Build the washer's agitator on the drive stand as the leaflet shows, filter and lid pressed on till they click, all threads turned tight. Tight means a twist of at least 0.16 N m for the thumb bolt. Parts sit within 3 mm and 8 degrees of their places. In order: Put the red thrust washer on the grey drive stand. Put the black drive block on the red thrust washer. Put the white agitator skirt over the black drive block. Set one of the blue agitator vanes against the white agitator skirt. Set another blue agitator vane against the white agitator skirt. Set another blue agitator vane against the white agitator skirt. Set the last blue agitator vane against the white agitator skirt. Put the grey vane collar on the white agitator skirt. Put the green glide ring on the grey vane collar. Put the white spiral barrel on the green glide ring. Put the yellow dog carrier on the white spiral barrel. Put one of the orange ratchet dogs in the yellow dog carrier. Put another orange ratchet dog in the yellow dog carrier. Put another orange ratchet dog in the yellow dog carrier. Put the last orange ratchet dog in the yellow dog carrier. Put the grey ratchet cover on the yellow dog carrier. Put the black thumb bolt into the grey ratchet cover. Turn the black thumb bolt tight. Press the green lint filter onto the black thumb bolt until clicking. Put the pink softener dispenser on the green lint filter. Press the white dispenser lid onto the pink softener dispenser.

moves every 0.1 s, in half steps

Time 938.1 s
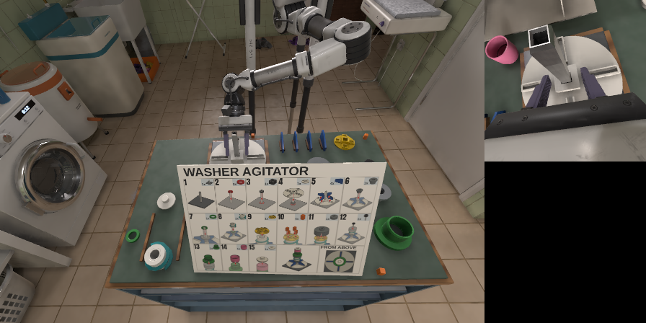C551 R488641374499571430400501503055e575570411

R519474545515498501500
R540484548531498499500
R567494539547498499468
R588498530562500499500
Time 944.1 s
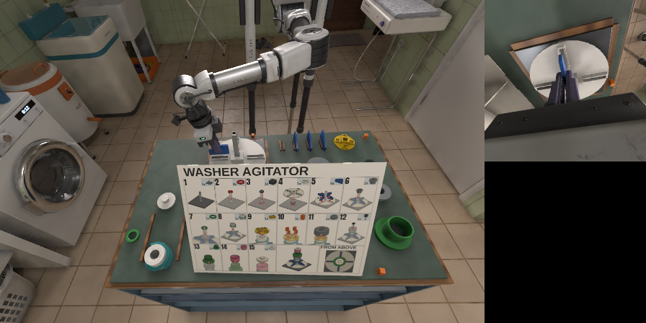C551 R473634374522598500501500600005e545570406

R502502501
R502506501
R502514501500502500500
R502518500
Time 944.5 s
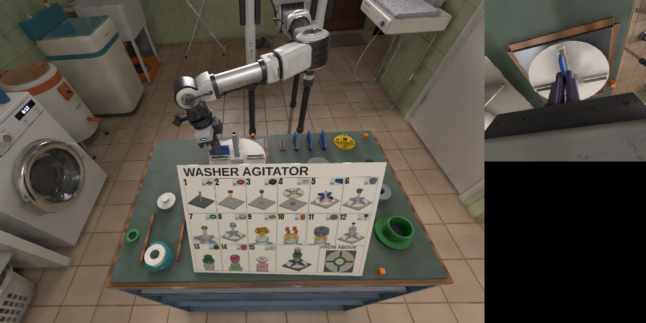C551 R474636374522598500502500600005e545570406

R504520499
R504518499
R502520501
R500520500
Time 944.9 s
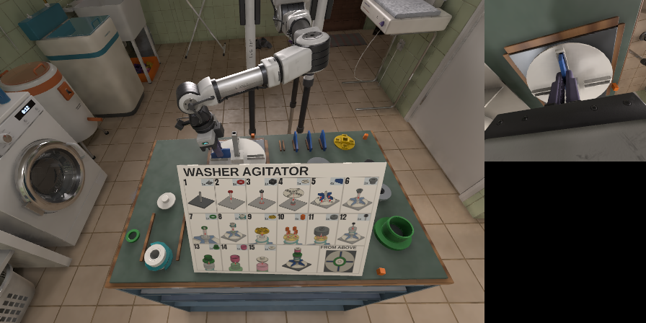C551 R474640374522598500502500600005e546572405

R500516500
R502510500
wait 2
R500502500500500500512
hold
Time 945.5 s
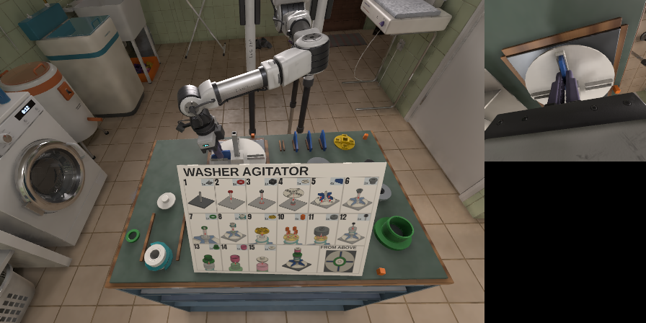C551 R474642374522598500502500600005e546573405

hold
hold
hold
hold
R500498500
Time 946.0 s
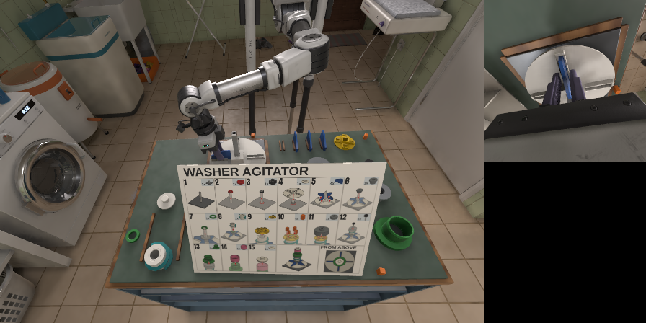C551 R474642374522598500502500600017e546574405

R498488499e500504500
R496476501e498494500
R493460506e496484501
R493448514500496500500
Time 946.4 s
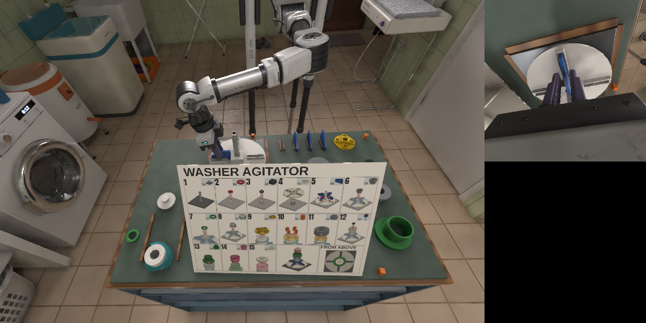C551 R474638375522598500502500600017e546572406

R505448536500488500500
R522458554500478500506
R551470564500462500500
R575482562502448500500
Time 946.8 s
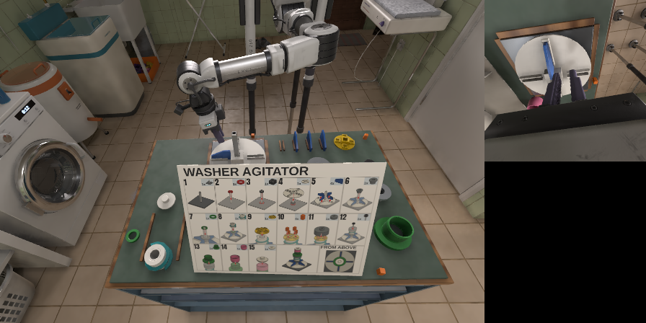C551 R478629384521598502487500599019e552567406

R596492549502438500500
R605500534502434500500
R610504522500432500500
R611508514500430500500
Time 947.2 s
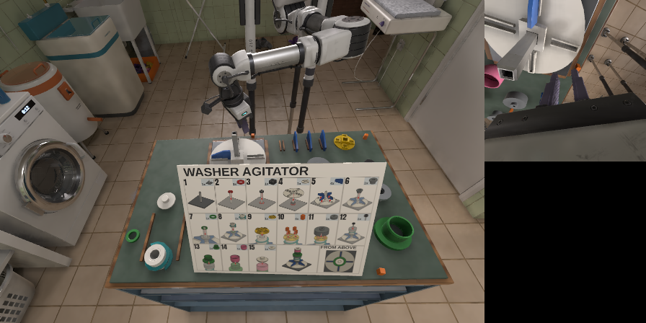C551 R495628391519598510451500587023e574566411

R611512506502430500500
R609514500502432500500
R610518494502432500500
R607520490500432500500
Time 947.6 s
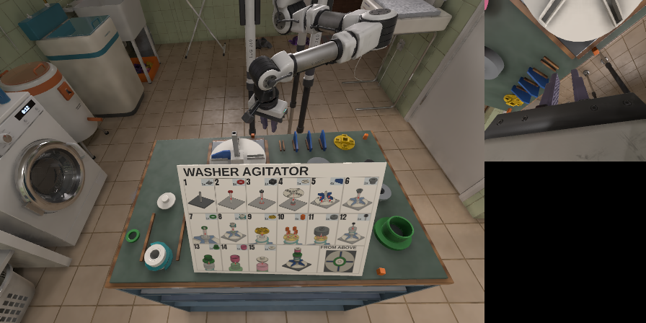C551 R517630393511598518416500554023e595567422

R601524486500434500500
R593526484500440500500e565516554
R570522485500454498500e547516542
R547514489500468498500
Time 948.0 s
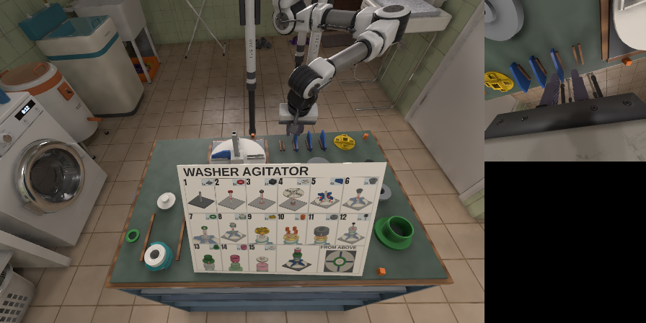C551 R539636390502598521400500508023e608570433

R521506495
R508502498500496500500
R500502500500500500500
hold
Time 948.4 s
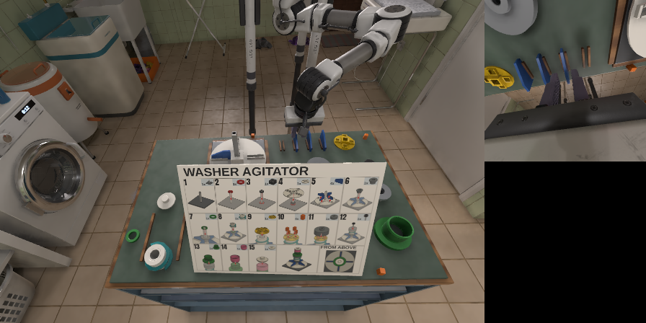C551 R541637389501598521400500501023e610570434

hold
R500508502
R501516504
R502532508
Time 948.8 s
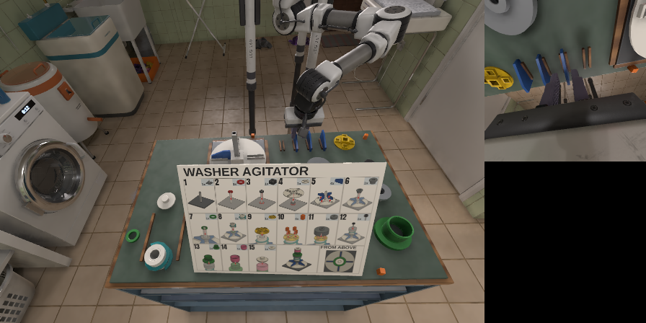C551 R542638389501598521400501501023e610571434

R500540510
R500542508
R499536506
R499524504
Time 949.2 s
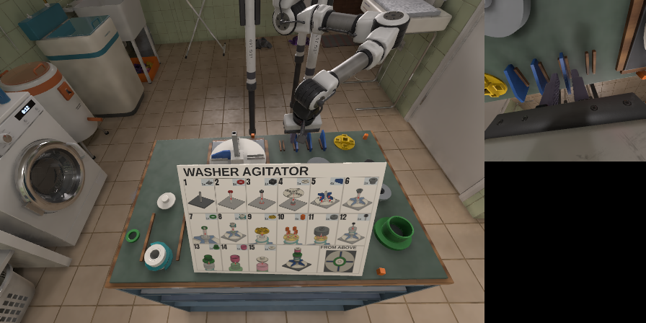C551 R542646391501598521400500501023e611574435

R501514504
R500506502
hold
hold
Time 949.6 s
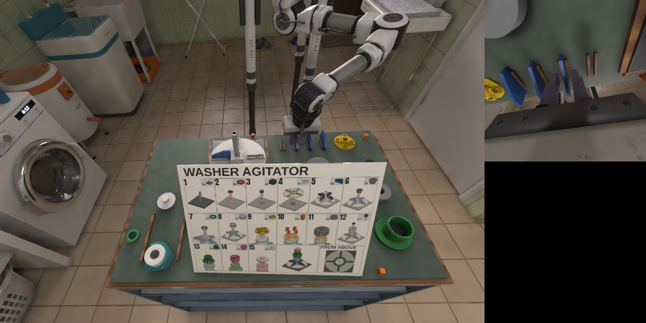C551 R542648392501598521400500501023e611575435

R500500500500500500477
hold
hold
hold
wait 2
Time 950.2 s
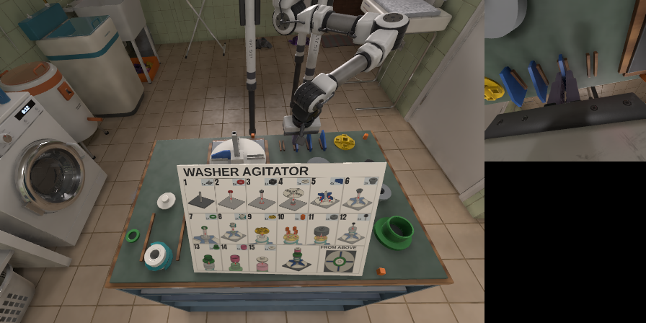C551 R542648392501598521400500501005e611575435

hold
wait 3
R500492500
R500482500
R498468499
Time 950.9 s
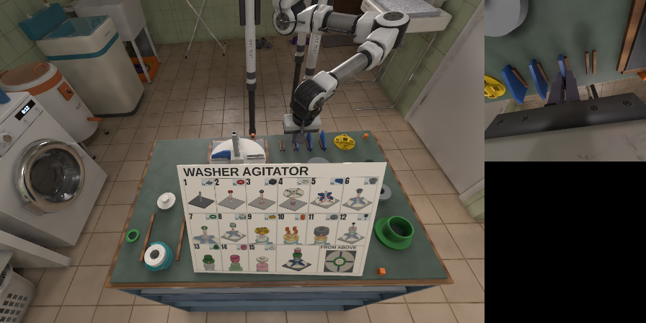C551 R542646391501598521400500501005e611574435

R492458494
R475450481
R456450470
R433454455
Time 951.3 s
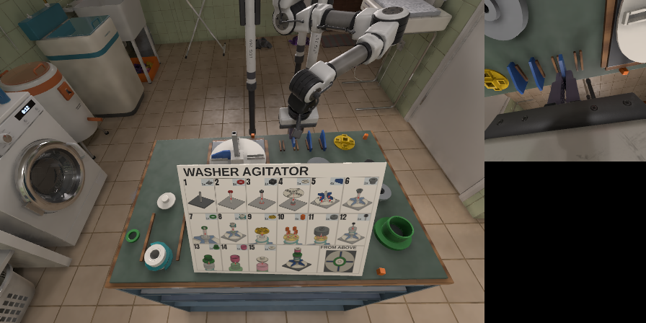C551 R535636387501598521400501501005e607570431

R420458443
R415460438
R414462436
R414468435500502500500
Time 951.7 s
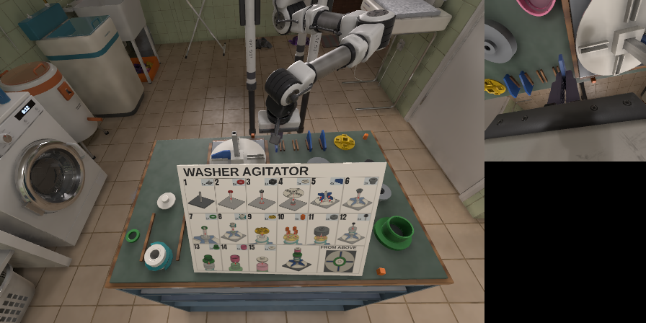C551 R521629376501598522400501501005e591567419

R414478435
R413496439
R412514445
R411530458
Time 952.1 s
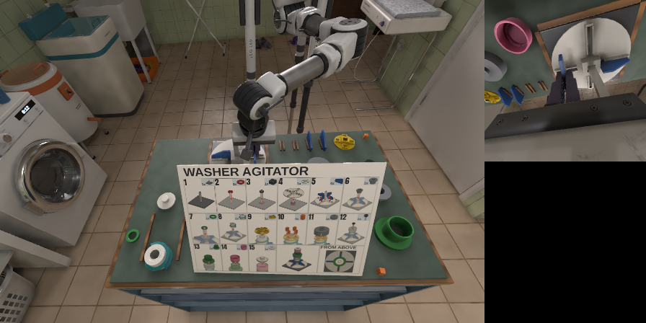C551 R501628362502597522400501502005e570567410

R417540473
R435536487
R456526496
R477512499
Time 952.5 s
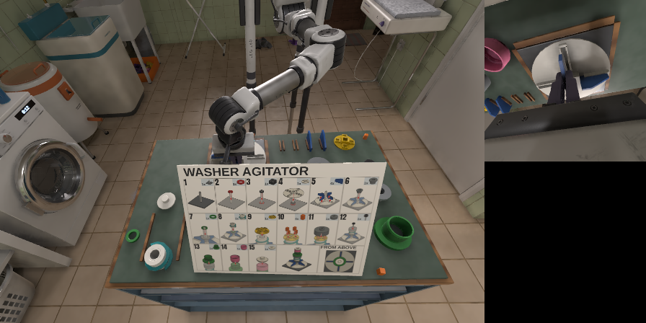C551 R489633360502598522400501502005e556571406

hold
hold
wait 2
R500504500
R500508502
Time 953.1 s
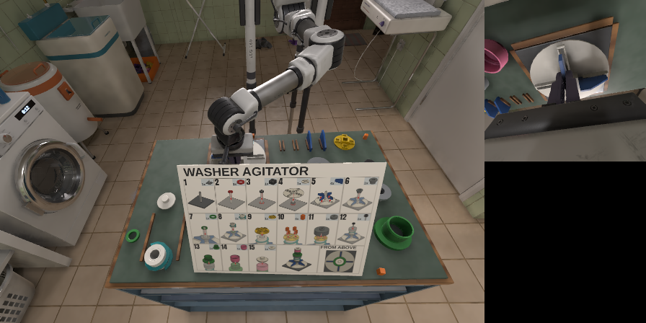C551 R488634360502598521400501502005e555572406

R499514502499500502500
R499518502
R500518502
R500518502
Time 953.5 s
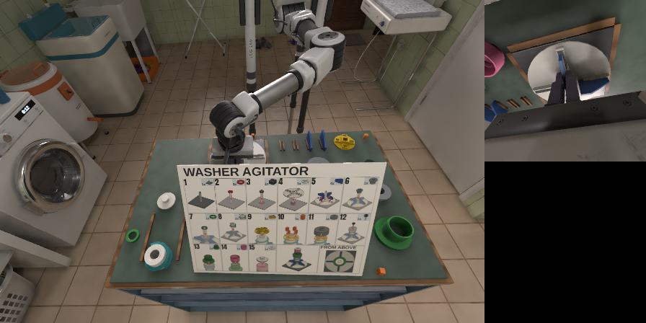C551 R488637360501598521400500502005e556574406

R500518502
R500520502
R500516500
R500512500
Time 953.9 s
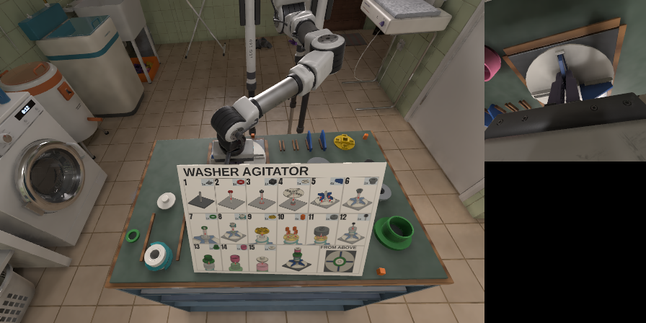C551 R488641360501598521400500502005e557575406

hold
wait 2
R500500500500500500512
hold
hold
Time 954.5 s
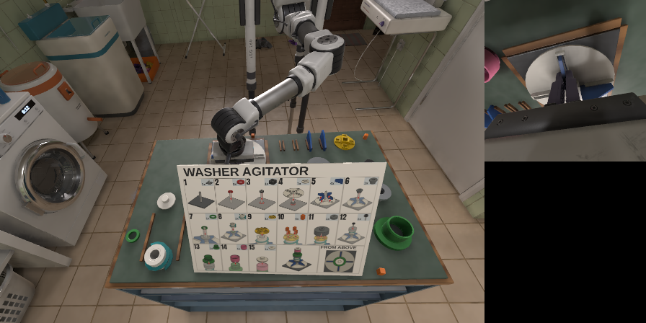C551 R488642360501598521400500502005e557576406

hold
hold
hold
R500496498
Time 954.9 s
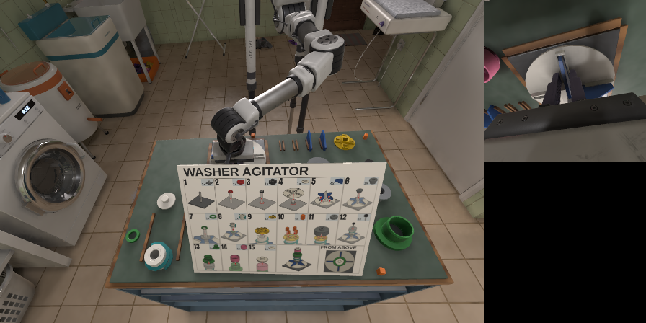C551 R488642360501598521400500502017e557576406

R501486498
R503472495
R504456493
R518450498
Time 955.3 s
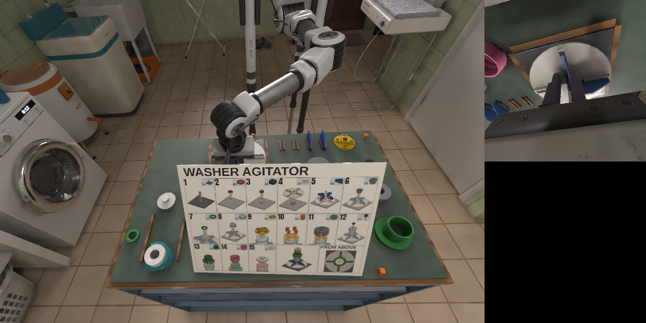C551 R489635359500598521400500502017e556573406

R537454509
R563466524500500500506
R581476536
R592486541e597496528
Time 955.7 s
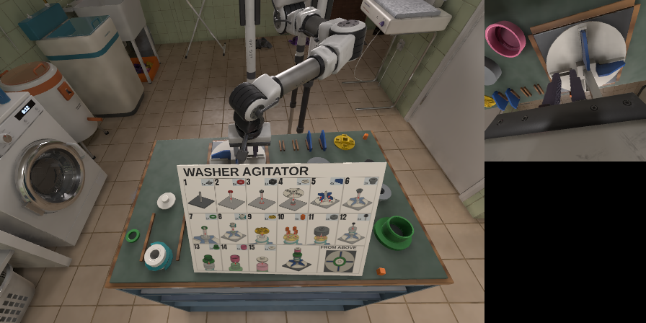C551 R502629365500598520400500502017e569568409

R595494543502500500500e597496536
R595500543e592498539
R595504545
R595508545
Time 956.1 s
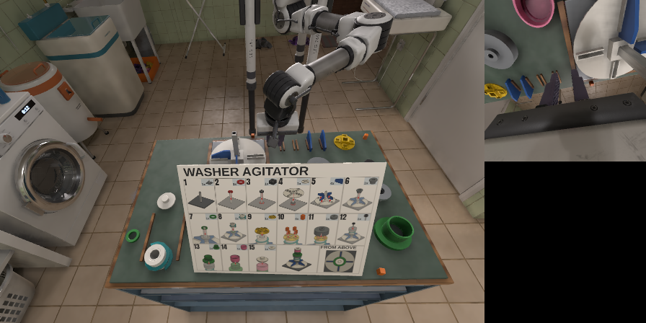C551 R519628372500598521400500502023e589568418

R595512543
R593516543
R593520543
R590524542
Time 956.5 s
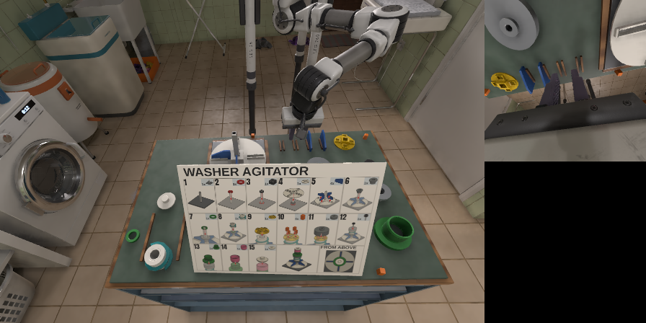C551 R538631381500598521400500502023e605568430

R588526538
R572524532
R551518525
R528512514
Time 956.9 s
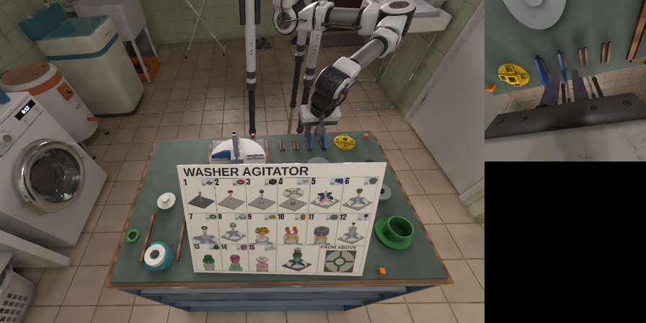C551 R552636388500598521400499502023e615570440

R512506505
hold
hold
R500508502
R501518504500498498500
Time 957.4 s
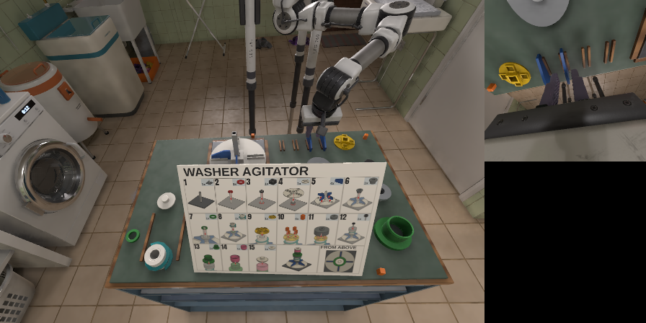C551 R554637389500598521400500502023e616570442

R501532506
R500540508
R500540508
R500534508
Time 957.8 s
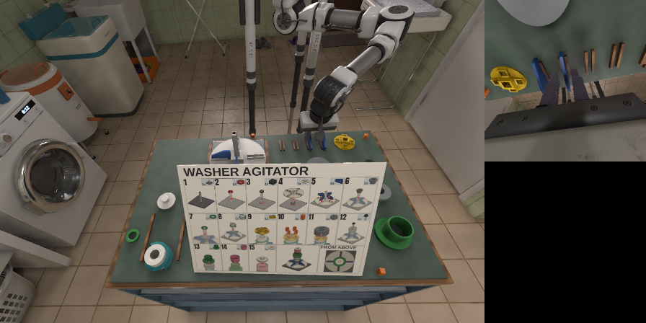C551 R554645391501598521400500501023e616573442

R501524506
R501514504
R500506500
hold
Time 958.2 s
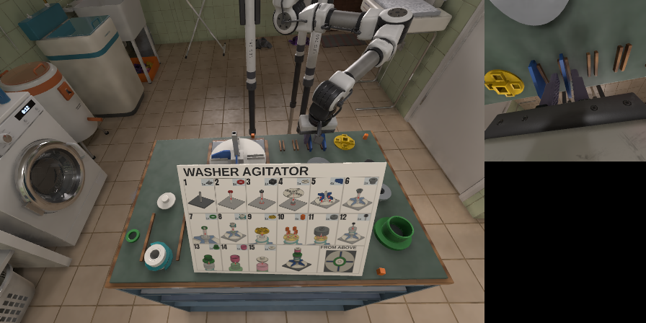C551 R554648391501598521400500501023e617575442

hold
R500500500500500500477
hold
hold
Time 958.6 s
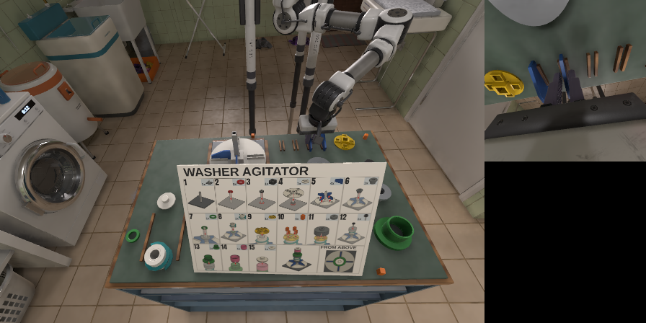C551 R554648391501598521400500501013e617575442

hold
hold
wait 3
R500492500
R500482500
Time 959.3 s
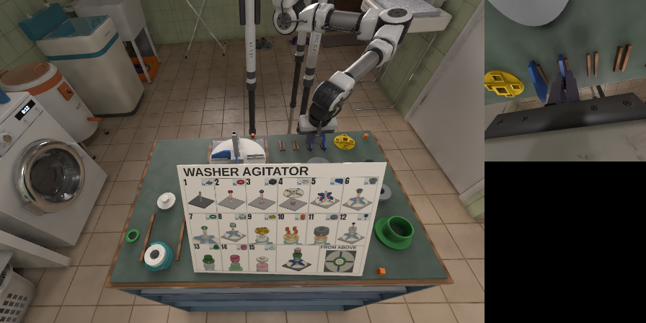C551 R554648391500598521400500502005e617575442

R498466500500502500500
R496458501500506500500
R488458501500520500500
R479464499502534500500e483490480
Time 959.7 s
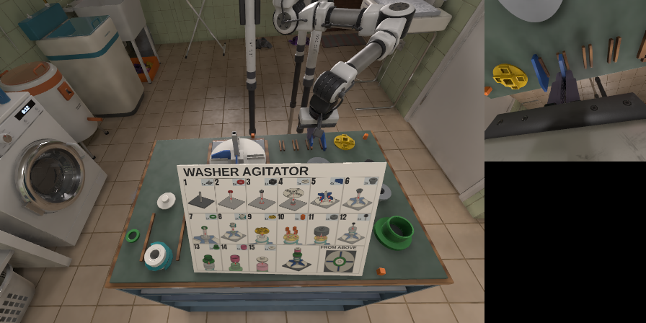C551 R553640391502598521400500507005e616571442

R469474499502550500500
R465480498500558500500
R461482499500562500500
R459480500500562500500
